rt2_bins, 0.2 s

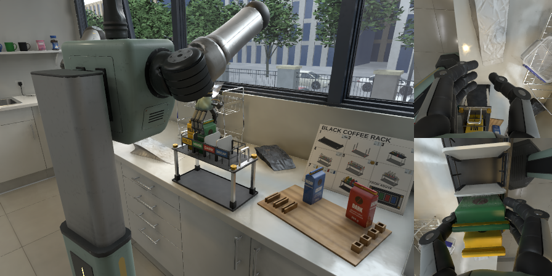R 471 -9 301, 0 1 -100, -99 14 0, 81, tips 0 -53 145, 23 45 147, 0 45 147, -23 45 147. L 571 412 315, 0 1 -100, 98 -20 0, 21, tips 0 20 145, 23 -18 146, 0 -18 147, -23 -18 147. Base. Camera -452 -660 661, 77 54 -34, 57 -82 -2

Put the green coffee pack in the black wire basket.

0 128 128 128 128 128 128 92 128 128 128 128 128 128 128 128 128 128 128 128 128 128 128 128 128 128 212 128 128 128 128 128 128 128 128 128 128 128 128 128 128 128
